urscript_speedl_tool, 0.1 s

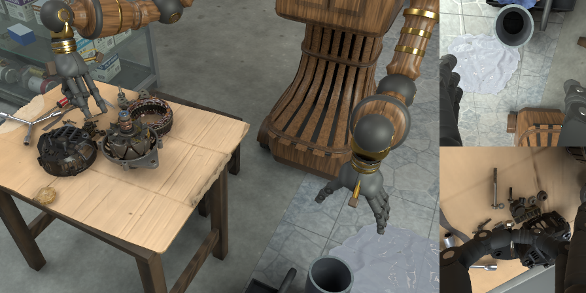R -383 684 903, 10 93 -35, 71 -31 -63, 0, tips 0 -11 129, 23 85 142, 0 5 131, -23 86 142. L 288 786 631, 0 100 0, -88 0 48, 126, tips 0 76 145, 23 -74 147, 0 -74 147, -23 -74 147. Camera 1242, -1 68 74, 100 2 0

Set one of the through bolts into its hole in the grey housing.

speedl(in_tool([0.003, 0.089, -0.005, -0.47, -0.19, 1.24]), a=5) # right
rq_move(254) # right
set_thumb([0.000, 0.000, 0.000]) # right
set_index([0.000, 0.000, 0.000]) # right
set_middle([0.000, 0.000, 0.000]) # right
set_ring([0.000, 0.000, 0.000]) # right
speedl(in_tool([0.000, 0.000, 0.000, 0.00, 0.00, 0.00]), a=5) # left
rq_move(0) # left
set_thumb([0.000, 0.000, 0.000]) # left
set_index([0.000, 0.000, 0.000]) # left
set_middle([0.000, 0.000, 0.000]) # left
set_ring([0.000, 0.000, 0.000]) # left
